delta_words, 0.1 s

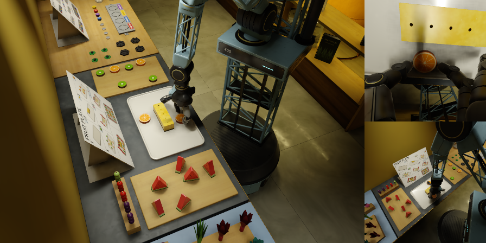R -1 1086 1002, -1 100 2, -42 -2 91, 55, tips 0 -40 176, 30 115 165, 0 38 178, -30 119 162. Base. Camera 1129, 0 75 66, 100 0 0

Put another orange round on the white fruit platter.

R left 19 up 15 away 34 ccw 4 open 7t500495500i500502498m500505500r500502498 B500500500
